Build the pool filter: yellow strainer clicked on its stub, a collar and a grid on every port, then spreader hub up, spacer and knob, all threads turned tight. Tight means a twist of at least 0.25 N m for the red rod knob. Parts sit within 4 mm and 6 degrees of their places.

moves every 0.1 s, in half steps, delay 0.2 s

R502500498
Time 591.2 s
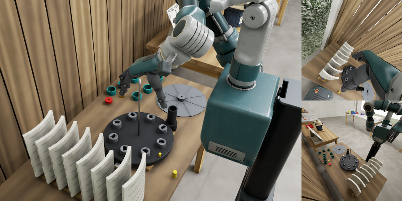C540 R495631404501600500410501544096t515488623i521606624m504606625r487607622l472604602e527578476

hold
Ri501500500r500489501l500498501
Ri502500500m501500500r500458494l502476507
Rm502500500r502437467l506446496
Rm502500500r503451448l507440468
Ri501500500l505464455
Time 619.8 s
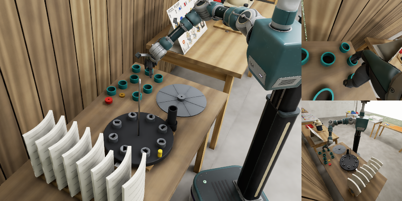C540 R505762623500600500480500598072t515503625i524590626m507590625r490540566l478539560e573661619

R504512548500518500500
R503510526502512500500
R503508516502506500500
R503506506
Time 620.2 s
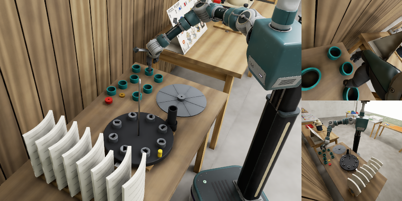C540 R506765637500600499497501600072t515503625i524590626m507590625r490540566l478539560e572663618

hold
hold
hold
R502504498t500504500i500496500m500495500
R502508498
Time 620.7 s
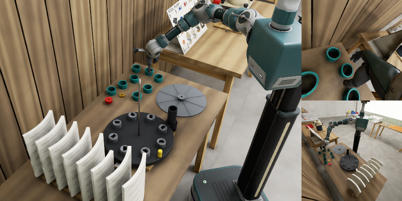C540 R506766638500600500498500600072t515503625i524590626m507590625r490540566l478539560e571664617

R502512500t500504500m500495500
R502514500t500504500i500496500m500495500
R502516498t500504500i500496500m500495500
R502516498t500504500i500496500m500495500e486510490
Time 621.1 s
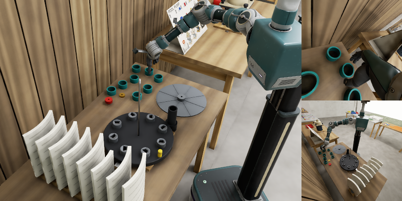C540 R506768638500600500498500600063t515507625i524586626m507584625r490540566l478539560e571665617

R502514498t500504500i500496500m500495500
R500508498t500504500i500495500m500495500
R502504500t500504500i500495500m500495500
Rt500504500i500495500m500495500
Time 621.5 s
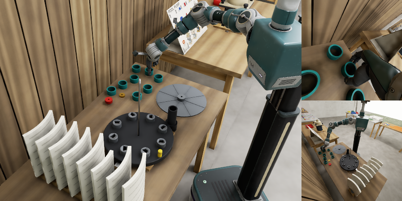C540 R506772638500600500498500600052t515512625i524581626m506578625r490540566l478539560e569667615

Rt500499500i500494500m499500500
Ri500497500m500501500
Rt500508499i500497499m500497499r500500499l501500499
Rt501516498i499495499m500493498r500500497l501500497
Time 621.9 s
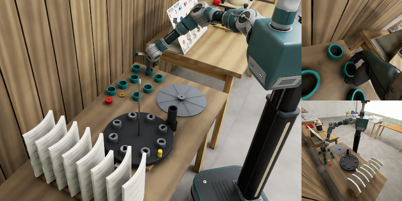C540 R506772638500600500498500600048t515512625i524575626m506575626r490540566l478539560e569667615

Rt501520497i499492499m500491498
Ri499491499r500500497l501500497
R502496498t501518497i499490498m500490498r500500497
R501486496r500500497l500500498
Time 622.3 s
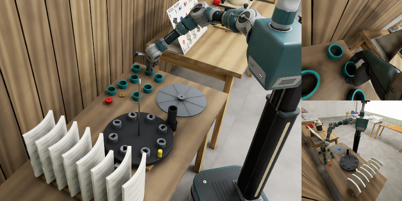C540 R506772638500600500498500600045t515515624i524575626m506574625r490540563l479539557e569667615

R500474488500498502500t502518497r500500497l500500498
R498466466500490502500
R495464440500484500500r500501497l500501498
R493466416500478500500
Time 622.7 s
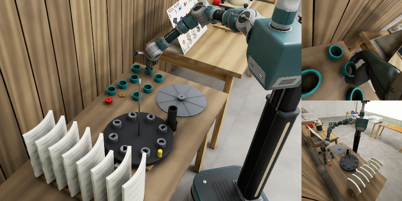C540 R505769636500600500497500600044t515515624i524575625m506573625r490540560l479539554e569666616

R493468402500472500500
R493472394500470500500r499501499l500501498
R497476391500470500500
R500482388500470500500
